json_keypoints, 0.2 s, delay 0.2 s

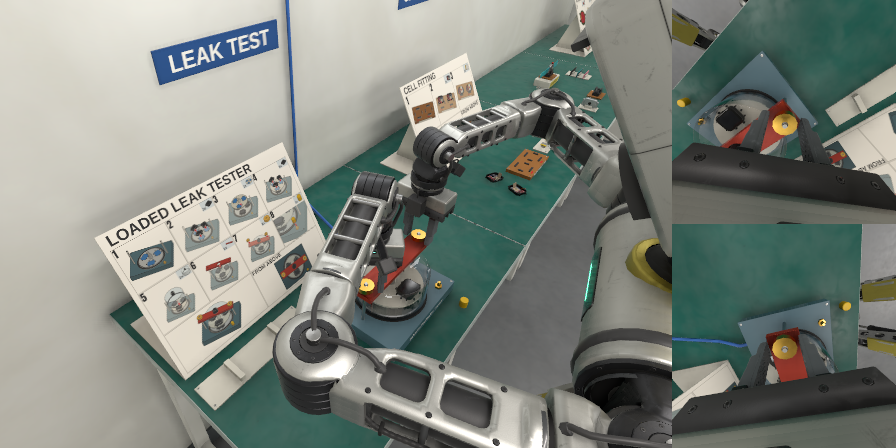R 394 -198 132, 0 0 -100, -99 16 0, 41. L 420 -11 132, 0 0 -100, 87 50 0, 41. Base. Camera 208 467 708, 39 -66 -64, -86 -52 1
{"right": {"points": [394.2, -198.1, 251.8, 424.2, -202.6, 131.7, 363.9, -193.0, 131.8]}, "left": {"points": [420.3, -10.3, 251.6, 446.7, 4.8, 131.6, 393.8, -25.8, 131.6]}, "base": [0.0, 0.0, 0.000]}

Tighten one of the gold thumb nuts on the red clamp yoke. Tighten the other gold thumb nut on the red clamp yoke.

{"right": {"points": [394.1, -198.0, 251.2, 424.4, -196.0, 131.1, 363.4, -199.6, 131.2]}, "left": {"points": [421.3, -10.1, 251.5, 434.1, 16.8, 131.3, 406.6, -37.9, 131.7]}, "base": [0.0, 0.1, 0.000]}
